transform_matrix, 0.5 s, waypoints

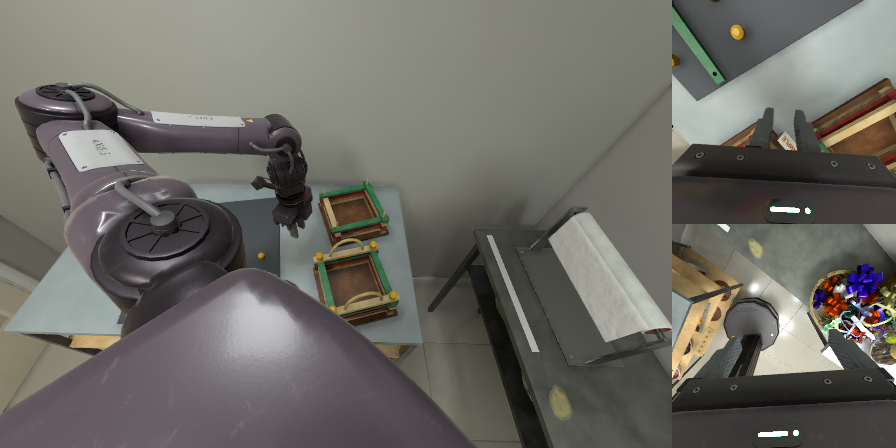R 380 -342 415, 0 0 -100, 0 -100 0, 110. L 303 464 111, 0 0 -100, 91 41 0, 26. Base. Head 50 52. Camera 102 59 697, 39 47 -79, 77 -64 0
right matrix: 1.000 0.000 -0.003 0.380 0.000 -1.000 0.001 -0.342 -0.003 -0.001 -1.000 0.415; gripper: 0.110
left matrix: -0.409 0.912 0.004 0.303 0.912 0.409 0.002 0.464 0.000 0.004 -1.000 0.111; gripper: 0.026
base: 0.000 0.000 0.000
head: 0.874 0.906

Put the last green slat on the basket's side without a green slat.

left matrix: -0.830 0.558 0.002 0.115 0.558 0.830 -0.003 0.483 -0.004 -0.002 -1.000 0.060
head: 0.872 0.906
